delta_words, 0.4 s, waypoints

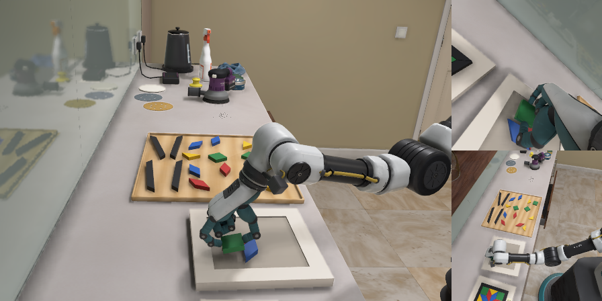R 45 506 727, 18 98 2, -98 18 -10, 24, tips 16 20 106, 17 74 107, 6 45 63, -10 43 56, -22 42 51. Base. Camera 548, 2 38 92, 100 -6 0

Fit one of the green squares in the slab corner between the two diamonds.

R down 3 near 7 ccw 1 close 15t500504499i501495499m500499501r500500500l500500500 B500500500
